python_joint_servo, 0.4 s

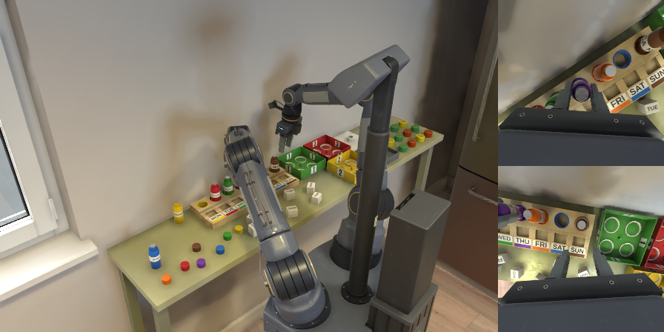R joints 17 19 12 86 -24 65 -7, 504 -338 162, 16 2 -99, 12 -99 0, 42. L joints -34 60 2 60 -18 50 -3, 579 -163 93, 26 -27 -93, -72 -69 0, 32. Torso joints 491. Camera -459 908 1053, 58 -62 -53, -74 -67 -2
right.servo_j([0.305, 0.336, 0.205, 1.504, -0.415, 1.133, -0.118])
right.gripper.move(0.042)
left.servo_j([-0.600, 1.055, 0.039, 1.049, -0.315, 0.880, -0.051])
left.gripper.move(0.032)
torso.move(0.491)

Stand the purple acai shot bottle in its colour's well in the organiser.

left.servo_j([-0.590, 1.078, 0.032, 1.079, -0.321, 0.827, -0.048])
left.gripper.move(0.029)
